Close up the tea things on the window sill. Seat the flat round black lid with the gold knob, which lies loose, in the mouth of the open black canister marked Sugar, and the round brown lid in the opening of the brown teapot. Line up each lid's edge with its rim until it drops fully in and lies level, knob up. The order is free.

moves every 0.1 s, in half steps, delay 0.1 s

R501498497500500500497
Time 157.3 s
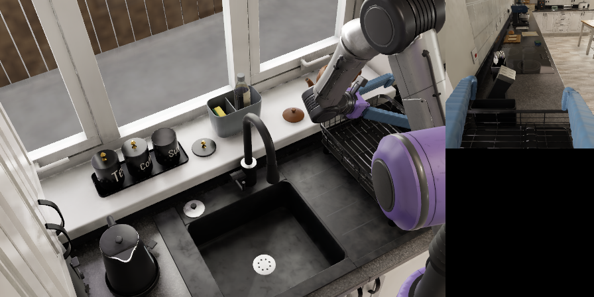C547 R632776549579544543542513410190e575634458

R489500505498498501500
R467504516497494502478
R442508528494486502500
R421512536490480504462
R410514541487474506500
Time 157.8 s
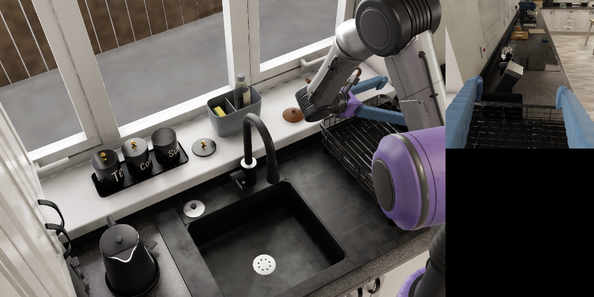C547 R623778554575546547548510413160e573635458

R408512545487468509460
R409512544487466509469
R413510539485466510461
R415510538485464510500
R419508537485464510477
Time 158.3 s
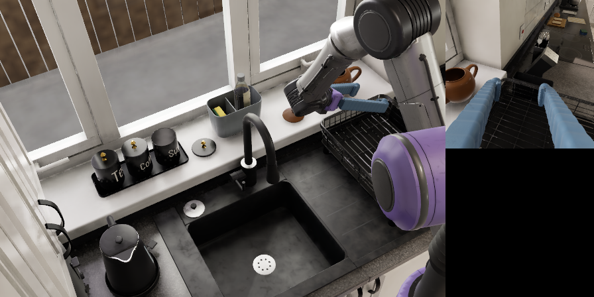C547 R598782565558557558570502428078e571633453

R420508534485464510500
R418508535483464511497
R419508537482464509500
R419508537485464510500
R416512539485466510500
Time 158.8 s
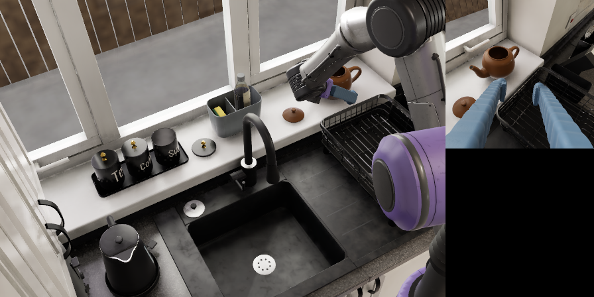C547 R576785575536569563588497453061e576629450

R413512541485466510500
R409514544485466510500
R406516546485468510500
R411520547489472509500
R422524545493478507500
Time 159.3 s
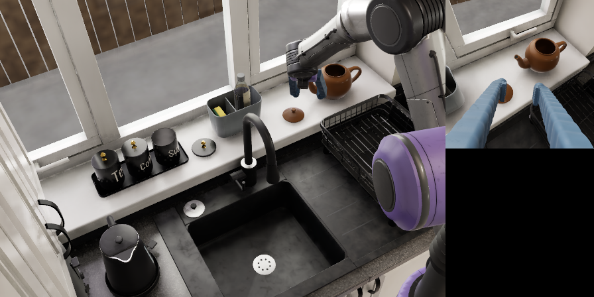C547 R549791588512581558598498482061e576633457

R445526537497486507500
R469524527499492506500
R490516514
R499504506
hold
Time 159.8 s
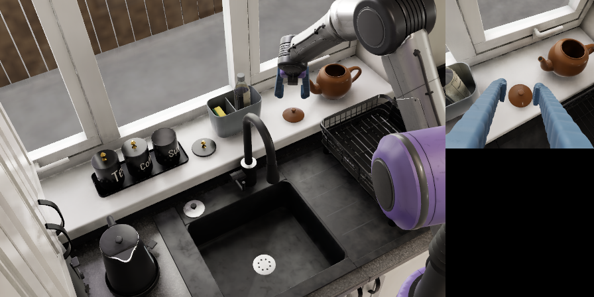C547 R541798594507582556599500489061e573638464

hold
hold
hold
hold
R501492497
hold
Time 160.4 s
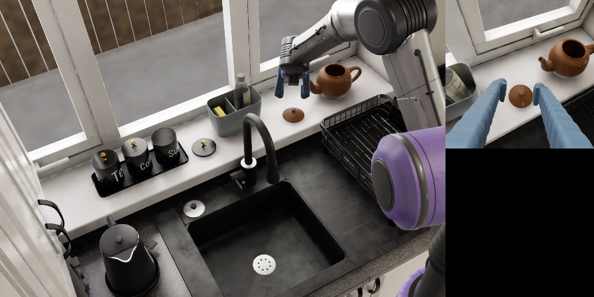C547 R541797594506582557599500489061e574638463

hold
hold
R506522506
R510546515
R511564524
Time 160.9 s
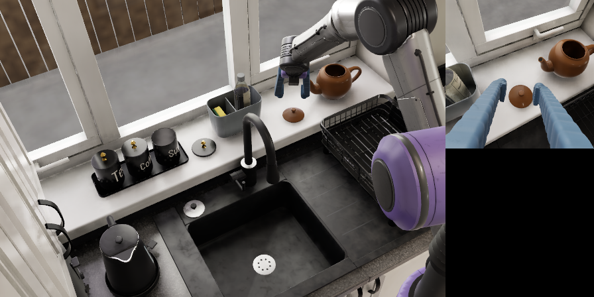C547 R541799594506582557599500489061e574639464

R511566524502500499500
R510554520
R509538513
R506520506
hold
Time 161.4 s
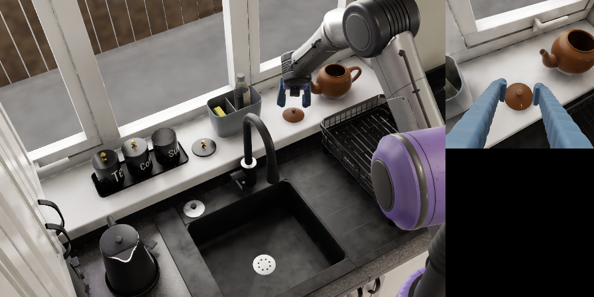C547 R544815601507582557599500489061e571648475

hold
hold
R503510508
R502524515500500500483
R503536519
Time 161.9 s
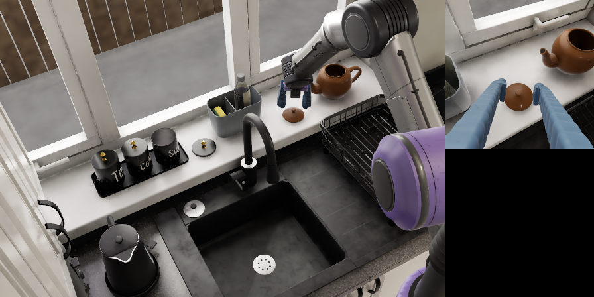C547 R544818602507582557599500489060e570651478

R503534519500500500484
R502530515
R502522511
R502516506
R500508504
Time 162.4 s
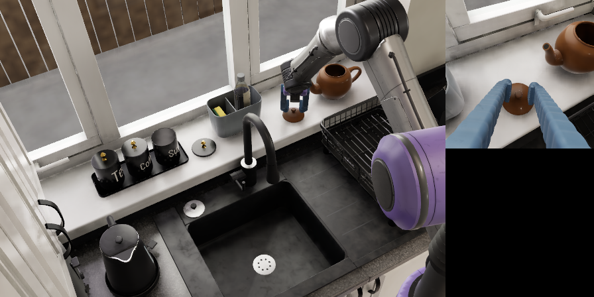C547 R545827606507582556599499488038e569657483

hold
R500498500
hold
R502496499501500502462
hold
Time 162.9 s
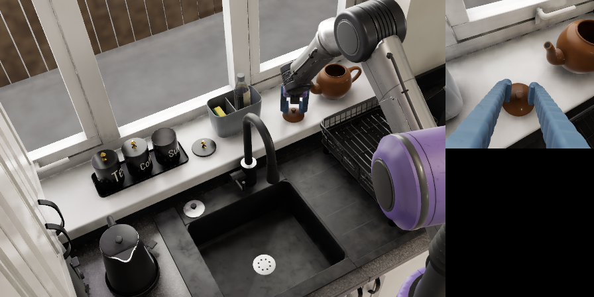C547 R545828607507582557599500489038e569658484

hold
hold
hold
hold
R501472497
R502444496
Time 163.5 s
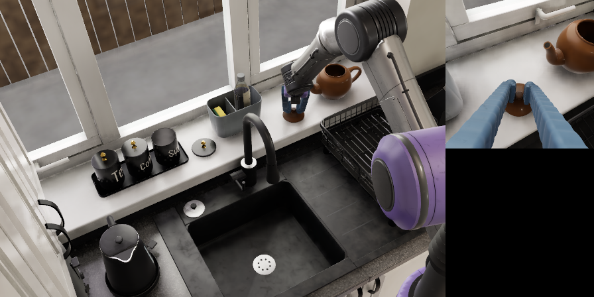C547 R545828607506582557599500489018e569658484

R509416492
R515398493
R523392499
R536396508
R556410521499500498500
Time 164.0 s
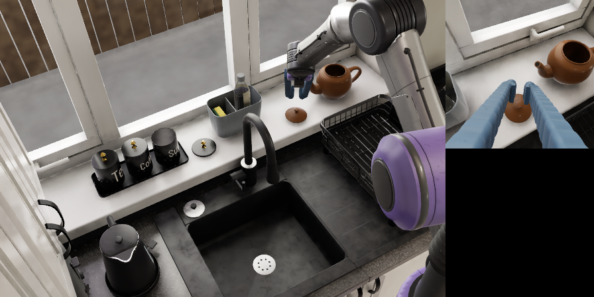C547 R547807607506582558599501489008e575646474

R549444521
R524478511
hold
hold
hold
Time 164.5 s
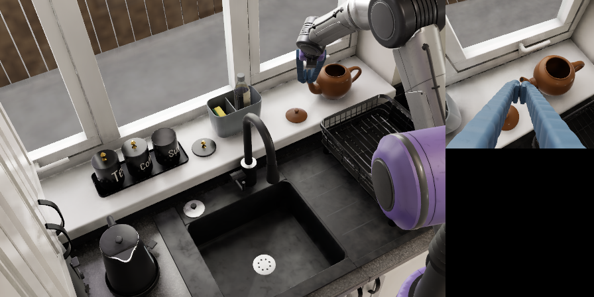C547 R556794611506582557599500489000e582641471

R495514489500502500512
R484534479500504500540
R477550475500506500540
R472560468500506500540
R476562466500506500521
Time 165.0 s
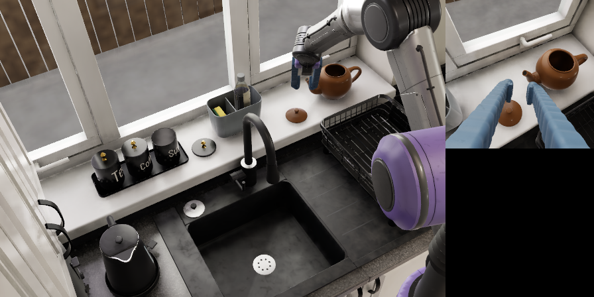C547 R552803606508582556599500486046e576644473

R476556470500506500500
R483544473500504500500
R485532481500502500500
R492514488
hold
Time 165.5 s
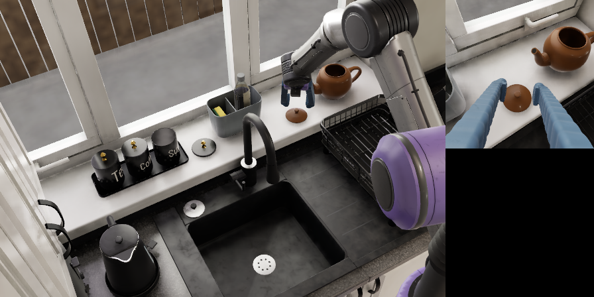C547 R547816600511582557598500482060e570649475

hold
hold
R503510505
R504526514500500500483
R504534521
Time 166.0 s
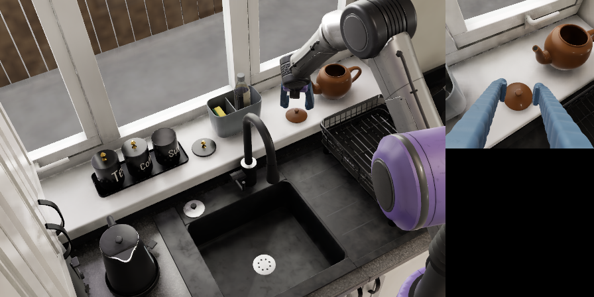C547 R547817600511582556598500482060e570650476

R502534522501500502478
R502530515
R505524511
R502516506
R500508504
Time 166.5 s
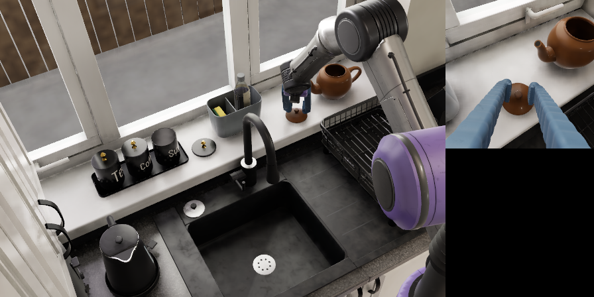C547 R548827605510582556598500482038e569657483

hold
hold
hold
R501496497500500500462
hold
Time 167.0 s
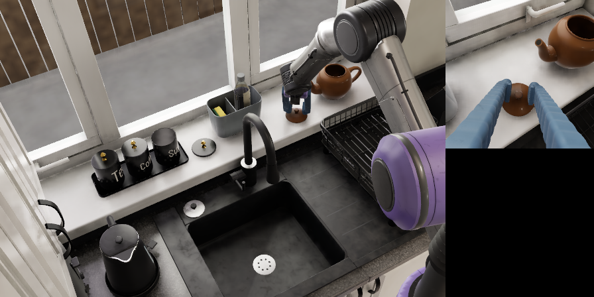C547 R548828606510582556598500482038e568658484

hold
hold
R500496500
hold
hold
